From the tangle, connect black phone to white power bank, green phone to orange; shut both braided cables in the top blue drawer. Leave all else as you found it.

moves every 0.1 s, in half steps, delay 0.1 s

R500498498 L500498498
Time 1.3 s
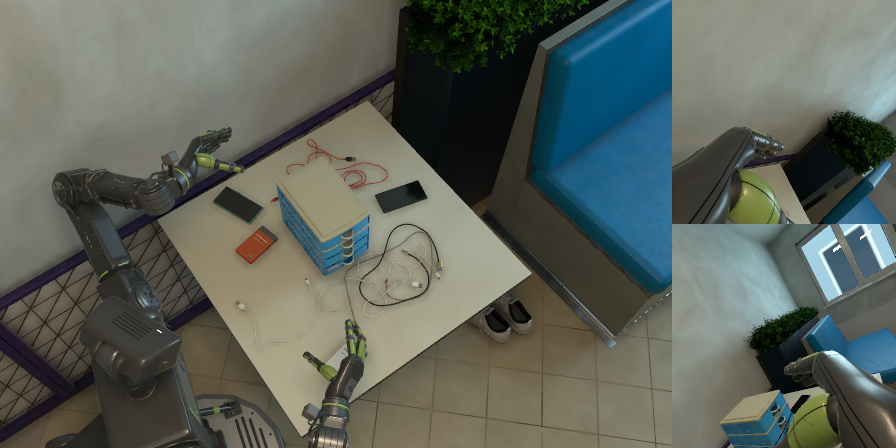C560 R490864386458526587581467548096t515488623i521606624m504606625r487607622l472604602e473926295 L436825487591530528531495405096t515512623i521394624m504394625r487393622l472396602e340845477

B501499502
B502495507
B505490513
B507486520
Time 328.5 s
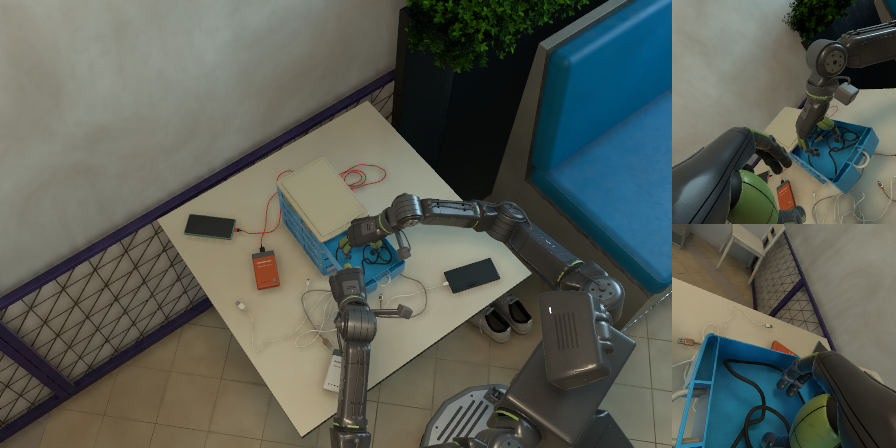C560 R511907462496600506400496494048t515515624i524579625m507578626r490540566l479539559e604890474 L507866416497597526511526404044t515483624i523424625m506424625r490459566l479461560e504855311

R504468502496500490500
R504466502496500488500
R506464500496500488500
R506464500496498490500
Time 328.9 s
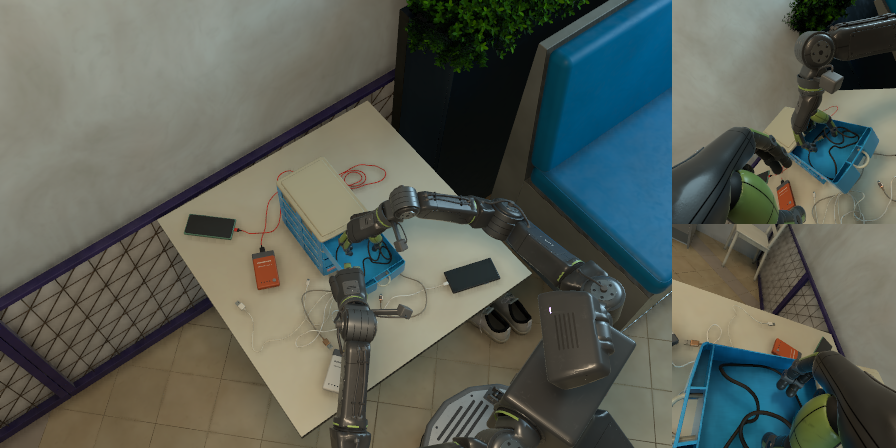C560 R512901463504600503400504495048t515515624i524579625m507578626r490540566l479539559e601885473 L507866416497597526511526404044t515483624i523424625m506424625r490459566l479461560e504855311

R508458502496500492500
R512450502
R514444500500500498500
R516446498
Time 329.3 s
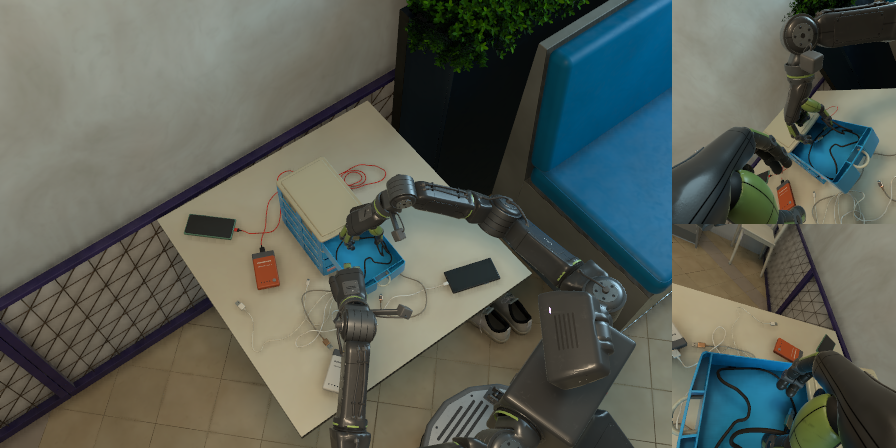C560 R513894463510600500401510494048t515515624i524579625m507578626r490540566l479539559e598878471 L506866416497597526511526404044t515483624i523424625m506424625r490459566l479461560e504855311

R510464498
R506484500
hold
hold
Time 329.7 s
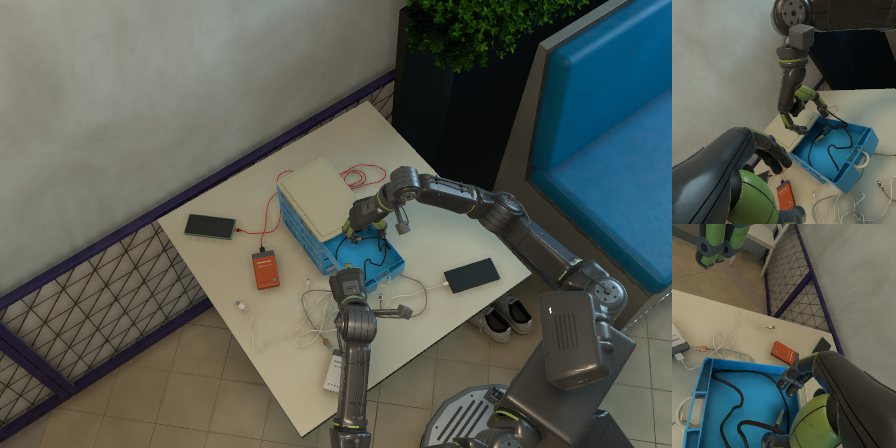C560 R515885462510599500401510494048t515515624i524579625m507578626r490540566l479539559e598874471 L507866416497597526511526404044t515483624i523424625m506424625r490459566l479461560e504855311

hold
hold
hold
hold
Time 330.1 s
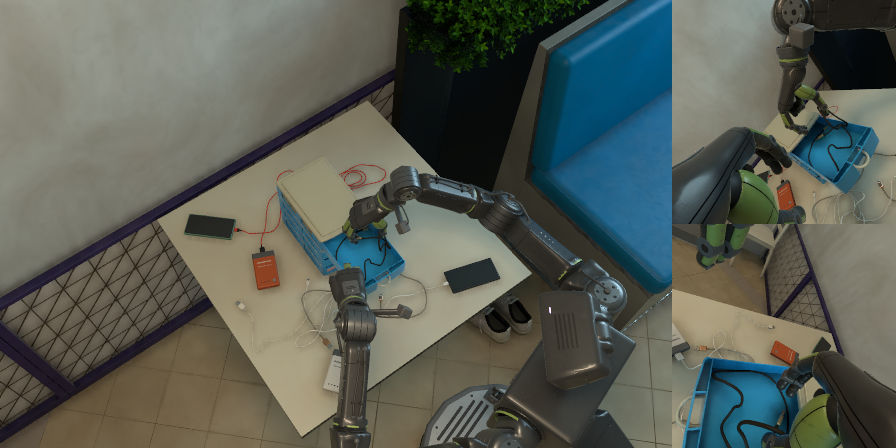C560 R515885463510599500401510494048t515515624i524579625m507578626r490540566l479539559e598874471 L506866416497597526511526404044t515483624i523424625m506424625r490459566l479461560e504855311

hold
hold
hold
R502498500
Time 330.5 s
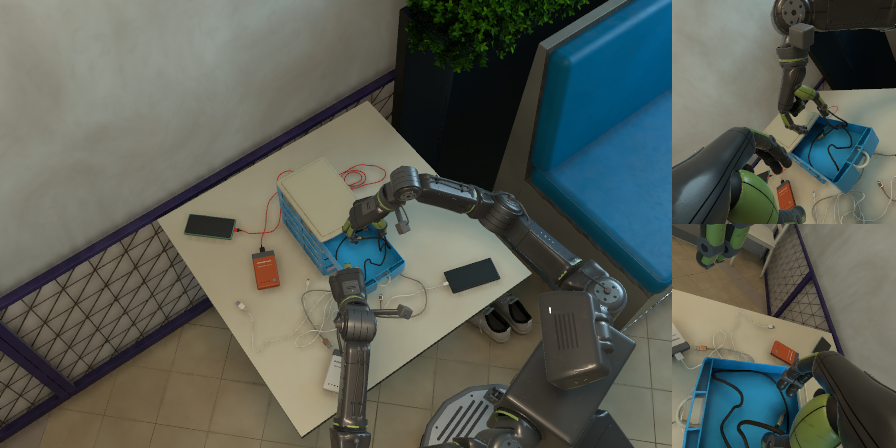C560 R515885463510599500401510494048t515515624i524579625m507578626r490540566l479539559e598874471 L507866416497597526511526404044t515483624i523424625m506424625r490459566l479461560e504855311

hold
R502500500502498502500
R496508504510490506500
R492516508518482512500
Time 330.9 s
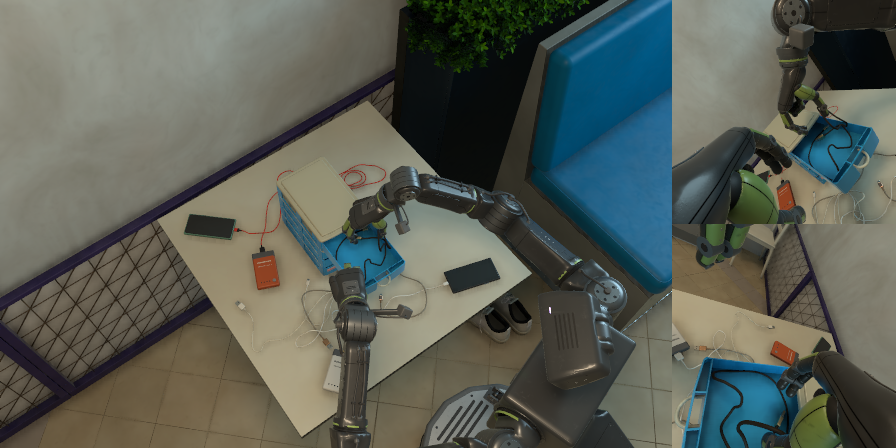C560 R515885463510599500401510494048t515515624i524579625m507578626r490540566l479539559e598874471 L507866416497597526511526404044t515483624i523424625m506424625r490459566l479461560e504855311

R488520508520478514500
R488522508522476516500
R490524508522476516500
R494526508522478516500
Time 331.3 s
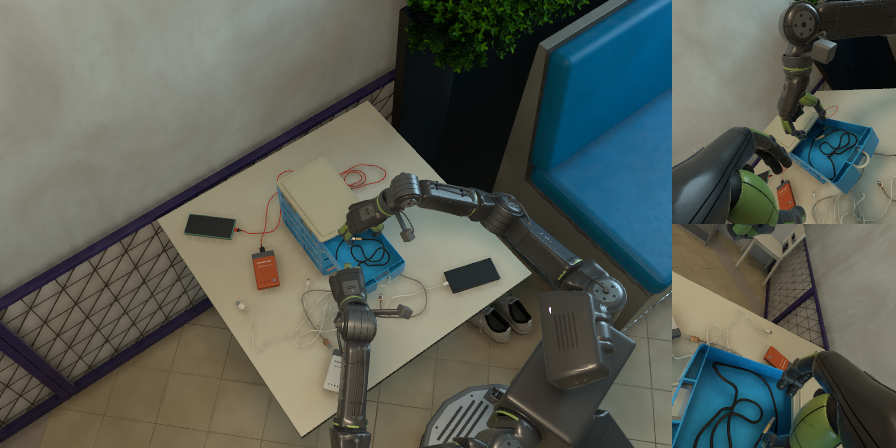C560 R512889465501599514402504482048t515515624i524579625m507578626r490540566l479539559e600878473 L507866416497597526511526404044t515483624i523424625m506424625r490459566l479461560e504855311

R496530508522478518500e526530516
R498532508520478518500
R498532508518480516500
R498534508516484512500
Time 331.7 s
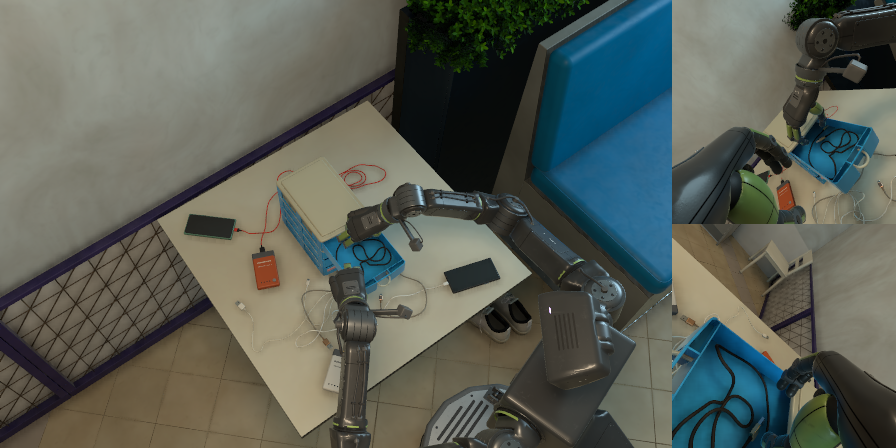C560 R509896467483594530407495463048t515515624i524579625m507578626r490540566l479539559e605884476 L507866416497597526511526404044t515483624i523424625m506424625r490459566l479461560e504855311

R498532506510490508500
R500532506
R500532504
R500528504
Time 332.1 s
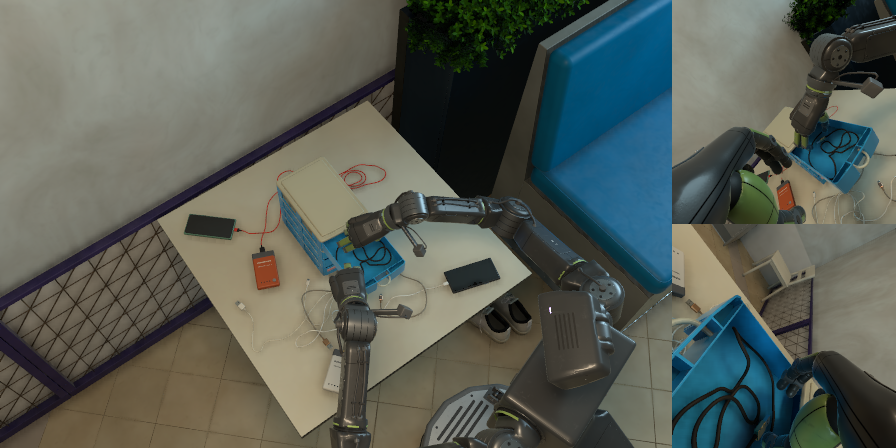C560 R508903469475590535411493455048t515515624i524579625m507578626r490540566l479539559e608890477 L507866416497597526511526404044t515483624i523424625m506424625r490459566l479461560e504855311

R502518502
hold
hold
hold
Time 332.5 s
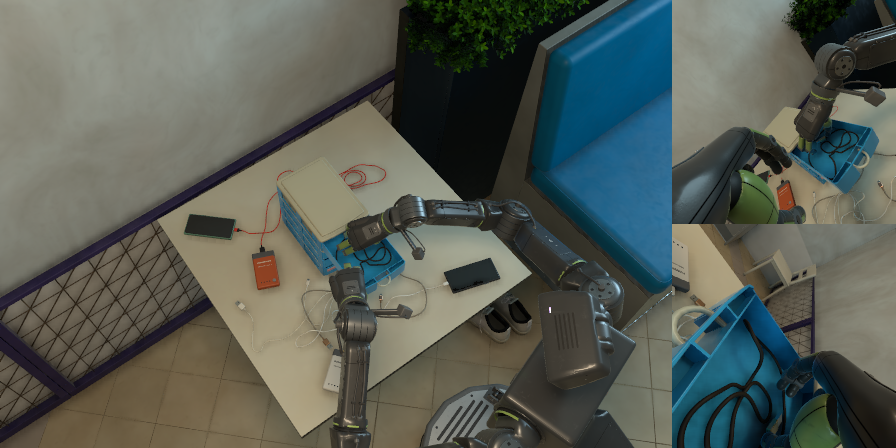C560 R508908469475590535411493455048t515515624i524579625m507578626r490540566l479539559e609893477 L507866416497597526511526404044t515483624i523424625m506424625r490459566l479461560e504855311

hold
hold
hold
R502480498
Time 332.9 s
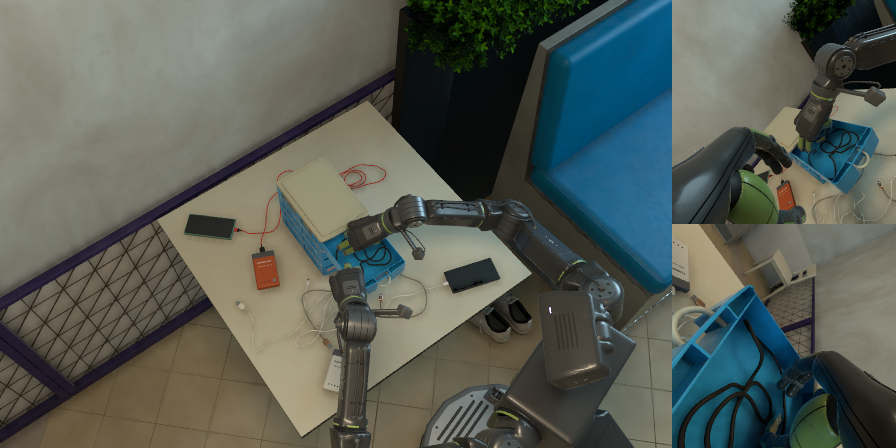C560 R508908469475590535411493455048t515515624i524579625m507578626r490540566l479539559e609893477 L507866416497597526511526404044t515483624i523424625m506424625r490459566l479461560e504855311

R504464496
R506454494498500500500
R510452494496502500500
R516442496488504502500
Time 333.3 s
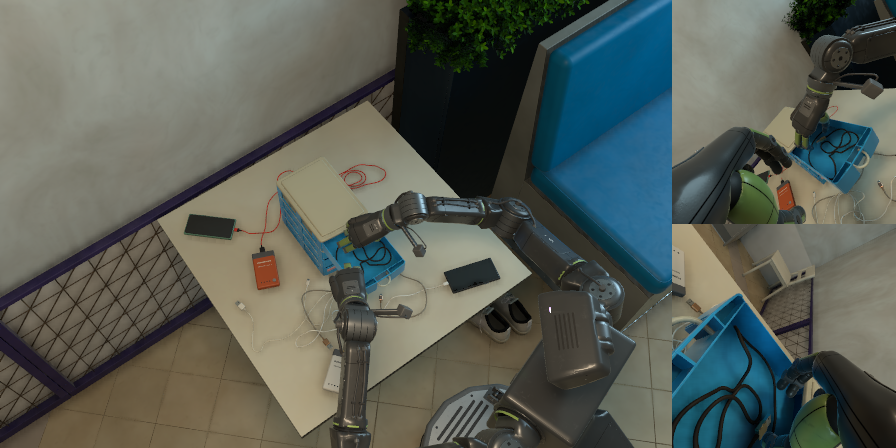C560 R508902469476591535411493455048t515515624i524579625m507578626r490540566l479539559e608890477 L507866416497597526511526404044t515483624i523424625m506424625r490459566l479461560e504855311

R524434498478506502500
R528430500472508502500
R530428502472508502500
R530428502472508500500
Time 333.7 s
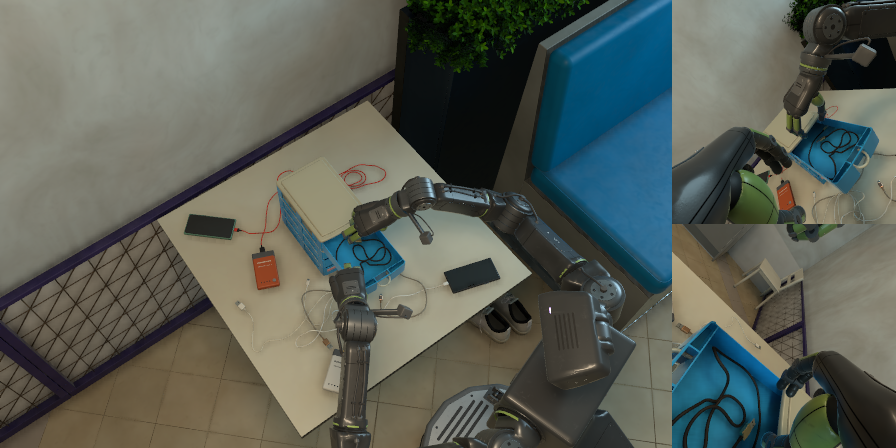C560 R512889467476594523409486461048t515515624i524579625m506578626r490540566l479539559e608885478 L507866416497597526511526404044t515483624i523424625m506424625r490459566l479461560e504855311

R528432500472508500500
R518458500482504500500
R508484500
hold
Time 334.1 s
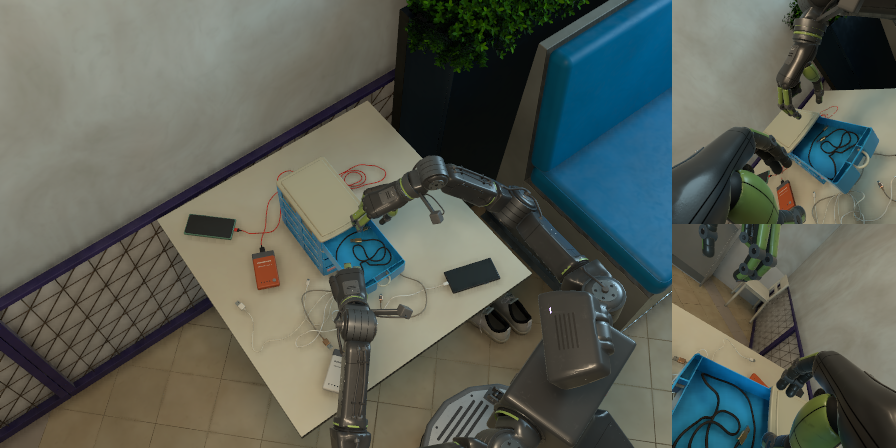C560 R517876467476597507407479468048t515515624i524579625m506578626r490540566l479539559e609880479 L507866416497597526511526404044t515483624i523424625m506424625r490459566l479461560e504855311

hold
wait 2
Rt500497501i499504501m499496498
Rt500489501i497513501m499480487
Rt500480500i495521500m499471471
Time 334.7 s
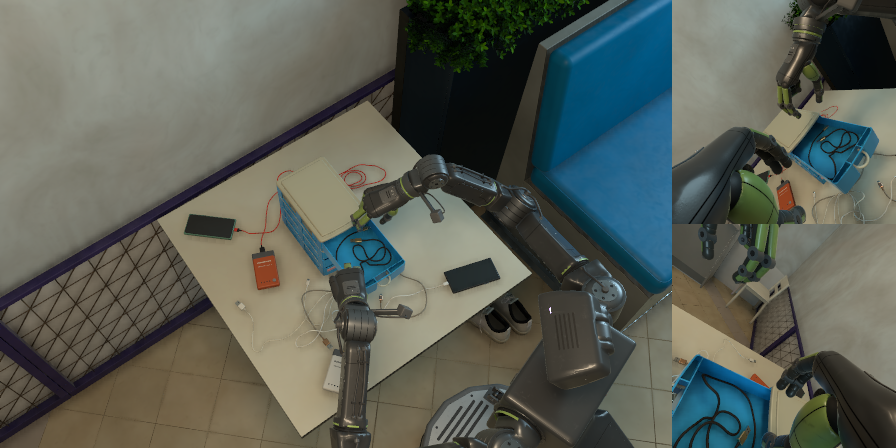C560 R517876467476597507407479468048t515515624i524579625m506578626r490540566l479539559e609880479 L507866416497597526511526404044t515483624i523424625m506424625r490459566l479461560e504855311

Rt500477498i494522498m500472458
Ri494514497m501484466
Rt500491498
Ri498502499m500498493
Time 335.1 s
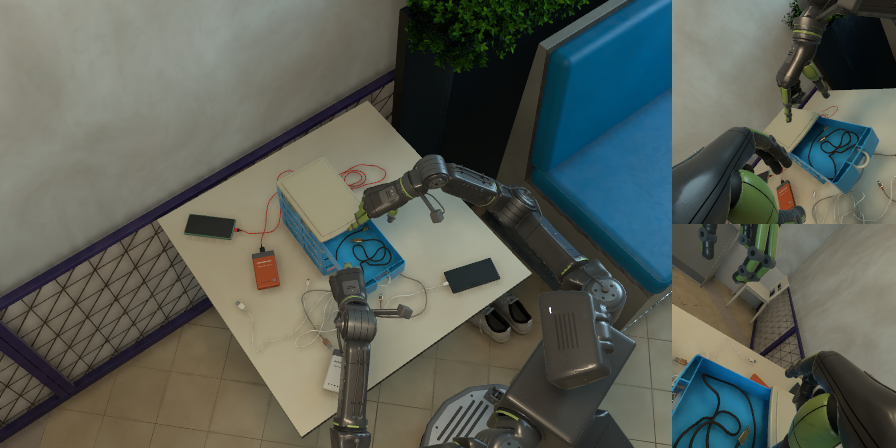C560 R517876467476597507407479468069t515490624i517604625m506544584r490540566l479539559e609880479 L507866416497597526511526404044t515483624i523424625m506424625r490459566l479461560e504855311

Rm500500495
R506502500t500505501i500494501m500501496
R522518504500498504500t500512501i500488501e524518512
R538534510500494508500t500513501i500488500e546536520
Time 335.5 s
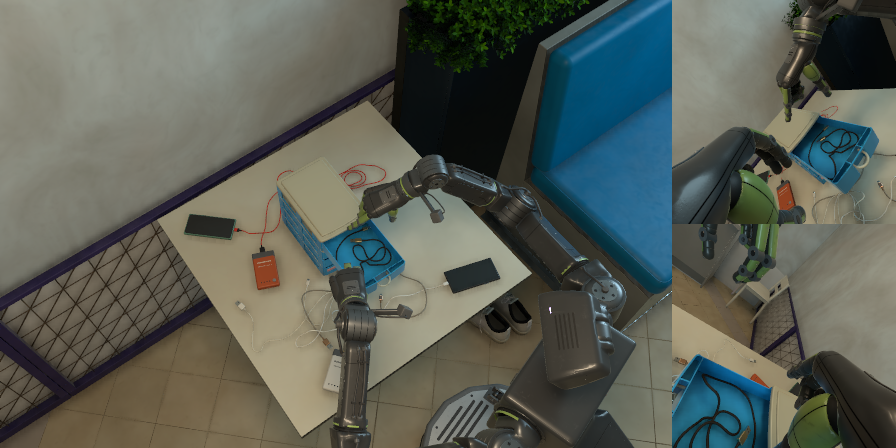C560 R517877467476597507407479468070t515488623i515604624m506543576r490540566l479539559e610881479 L507866416497597526511526404044t515483624i523424625m506424625r490459566l479461560e504855311

R546542514500492508500t500512498
R546544514500490508500t500510493i500492489
R546546512500492508500t500513485i500488482
R546544510500492508500t501511485i501490484
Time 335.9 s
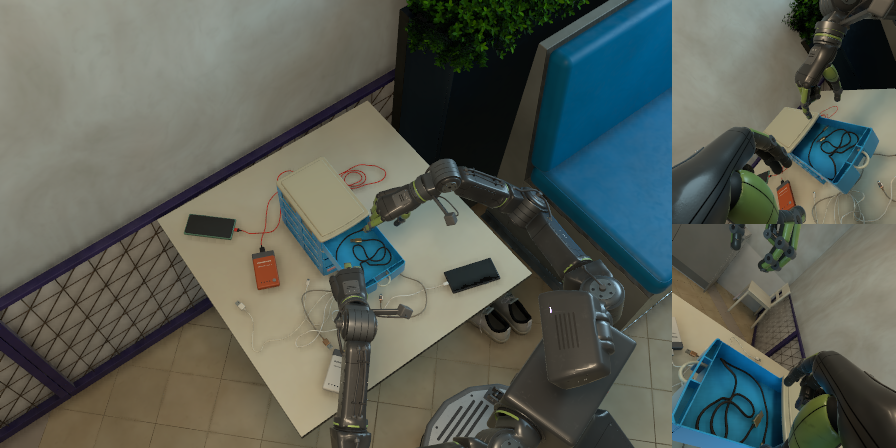C560 R525885469470595505411474463045t515505622i515588624m506544574r490540566l479539559e621889483 L507866416497597526511526404044t515483624i523424625m506424625r490459566l479461560e504855311

R546544510500490508500t501511488i501491491
R544546512500490508500t501511495i501490498
R544546512500492508500t500508498i501489500
R544544512500492506500t501509500i501495500
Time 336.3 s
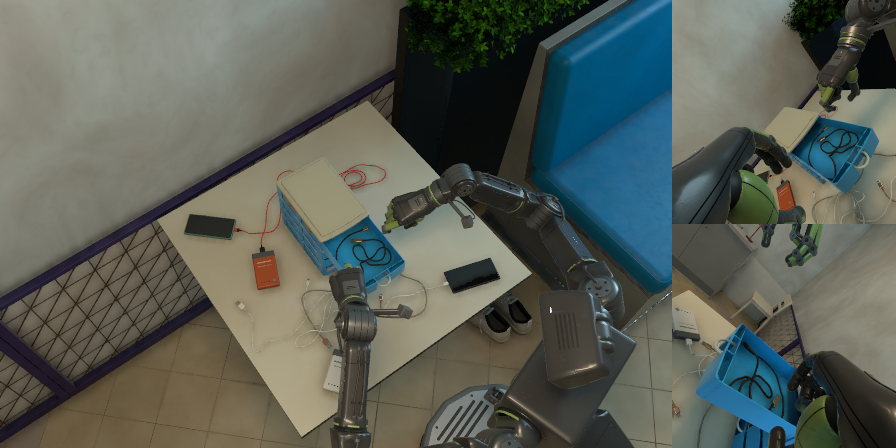C560 R534894471465594503414470458026t516518607i516575608m506544574r490540566l479539559e634899484 L507866416497597526511526404044t515483624i523424625m506424625r490459566l479461560e504855311

R546544510500492506500t500504500i500499500
R546544510500492508500t500498499i500498499m500500499
R544546510500490508500t500498500i500497500m501500500
R540544510500492506500t500501500m500500501
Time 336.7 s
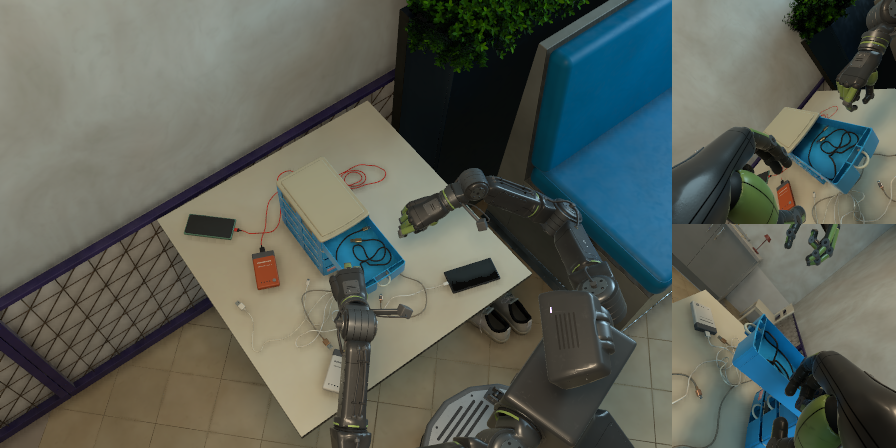C560 R544905474459591501420464453014t517526607i517568608m506544574r490540566l479539559e647906483 L507866416497597526511526404044t515483624i523424625m506424625r490459566l479461560e504855311

R532542510498494502500m500500501
R524538506496494496500t500500499i500499500
R514534502494498492500t501502499i501497499m500500498r500500499l500501499
R502532498492500488500t500501500i500499500m500500499r500500501l500501500
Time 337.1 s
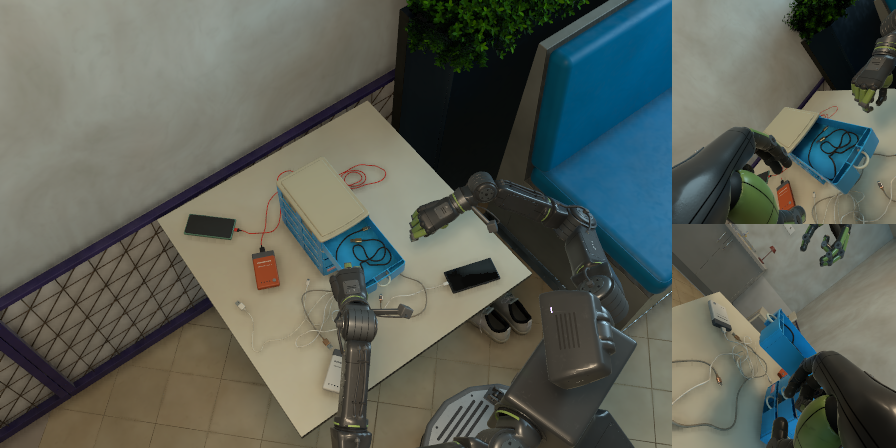C560 R550914476457590498423462449013t517527607i517565608m506544575r490540566l479539559e656910481 L507866416497597526511526404044t515483624i523424625m506424625r490459566l479461560e504855311

R494530496490502482500t500503500i500497499m500500499r500500499l500500499
R488526494490502480500t500501500i499502500m500500501r500500501l501500501
R486524494492504478500
R486524494490504478500
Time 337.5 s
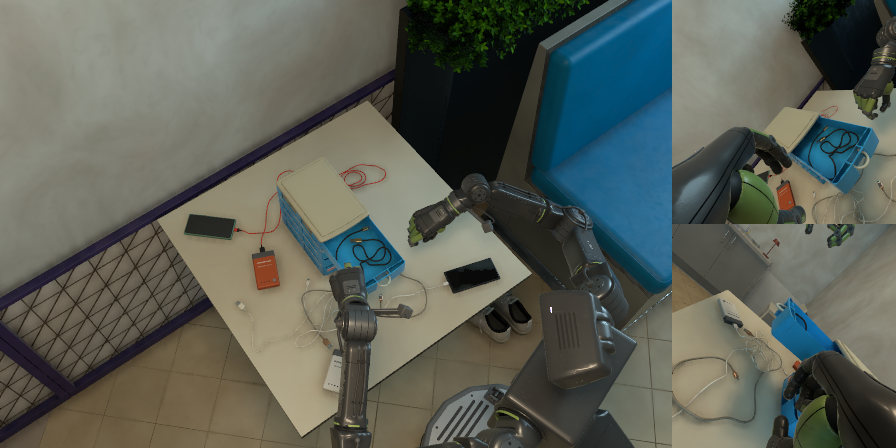C560 R551921476466594492419467452010t517528606i518563607m506543573r490540565l478539559e653910481 L507866417497597526511526404044t515483624i523424625m506424625r490459566l479461560e504855311

R486524494490504478500
R486526494490504480500
R486526494490504480500
R486526494490504480500
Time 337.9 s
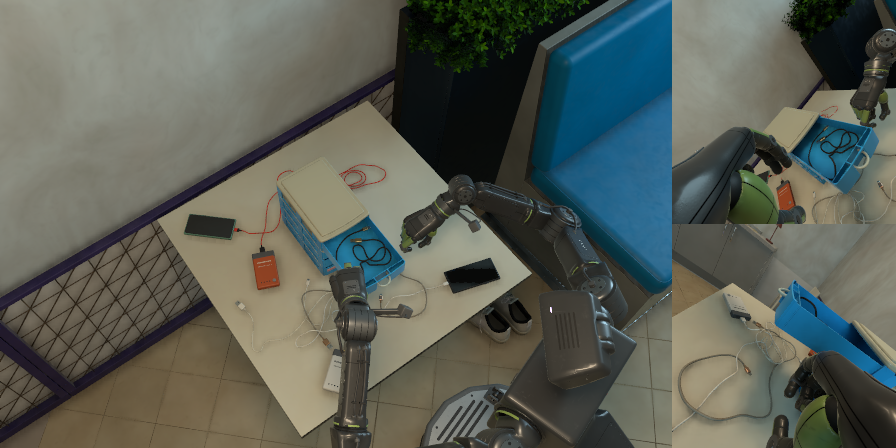C560 R548928474483597485413478456011t517529606i517566608m506543574r490540566l479539560e645910481 L507866416497597526511526404044t515483624i523424625m506424625r490459566l479461560e504855311

R486526494490504478500
R486526496492504478500
R486526496492504480500
R486526494490504480500
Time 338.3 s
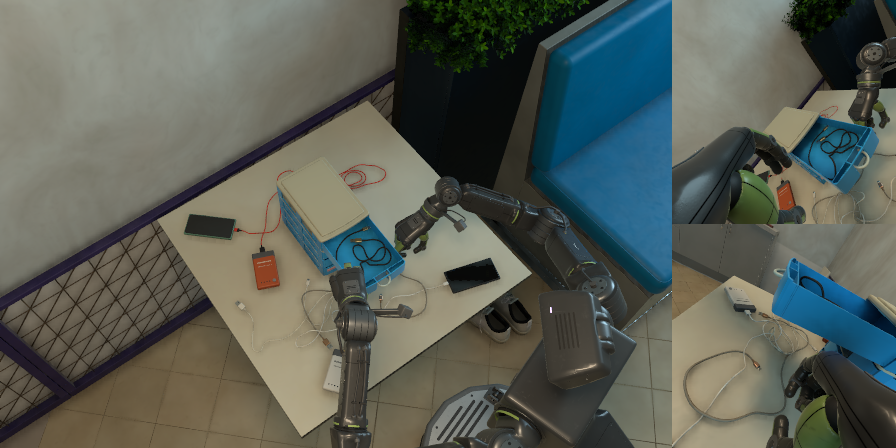C560 R545933473497598479409488460011t517529606i517566608m506543574r490540566l479539560e637910481 L507866416497597526511526404044t515483624i523424625m506424625r490459566l479461560e504855311

R488532494492502484500
R490536496494502488500
R492544496496502492500
R494546496
